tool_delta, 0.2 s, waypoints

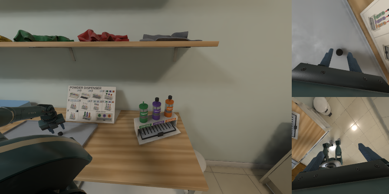R 422 57 75, 0 100 0, 83 0 -56, 110. L -600 497 494, -23 94 25, 73 0 69, 46. Base. Head 34 27. Camera 554, 0 45 89, 100 0 0

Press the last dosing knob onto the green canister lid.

L492500521 B500500500
